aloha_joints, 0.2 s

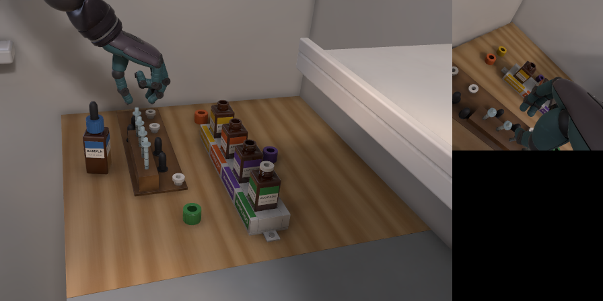R joints 1 29 -20 124 -8 -8 23, 478 -150 152, 0 0 -100, 86 -50 0, 26, tips 15 26 124, 24 67 126, 6 67 126, -10 40 66, -22 39 59. Torso joints 790. Base. Camera -84 -709 534, 71 46 -53, 57 -82 7
[0.015, 0.504, -0.356, 2.162, -0.140, -0.131, 0.398, 0.27, 0.015, 0.026, 0.124, 0.024, 0.067, 0.126, 0.006, 0.067, 0.126, -0.010, 0.040, 0.066, -0.022, 0.039, 0.059, 0.790, 0.000, 0.000, 0.000]

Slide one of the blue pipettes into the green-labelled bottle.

[-0.027, 0.587, -0.381, 2.168, -0.146, -0.210, 0.450, 0.27, 0.015, 0.026, 0.124, 0.024, 0.067, 0.126, 0.006, 0.067, 0.126, -0.010, 0.040, 0.067, -0.021, 0.039, 0.059, 0.790, 0.000, 0.000, 0.000]
